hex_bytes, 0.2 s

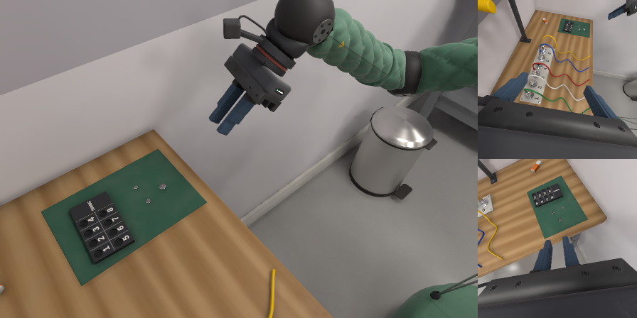R -18 396 417, -59 75 -31, -46 1 89, 22. L 158 266 -156, -56 64 52, 74 11 67, 110. Camera 527, 2 76 64, 100 -3 0

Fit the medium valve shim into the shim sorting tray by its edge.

8BB884A157EA7A181FCDE800800800800800800000
